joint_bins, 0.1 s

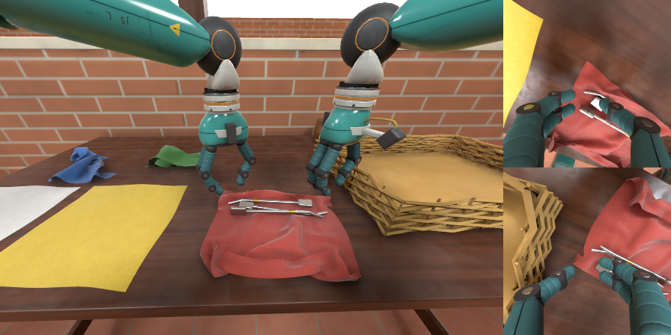R joints 84 52 -79 94 86 -78 -57, 485 -162 69, 0 0 -100, -45 89 0, 34, tips 0 -26 146, 12 25 147, -12 25 147. L joints 89 34 -83 81 -92 77 2, 499 49 60, 0 -1 -100, 45 -89 1, 34, tips 0 26 146, 12 -25 146, -12 -25 147. Torso joints 479. Base. Head 0 29. Camera 199 0 259, 88 0 -48, 0 -100 0

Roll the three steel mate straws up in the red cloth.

128 127 129 126 128 127 139 70 128 128 128 128 128 128 128 128 128 128 127 128 124 129 128 112 70 128 128 128 128 128 128 128 128 128 128 128 128 128 128 128
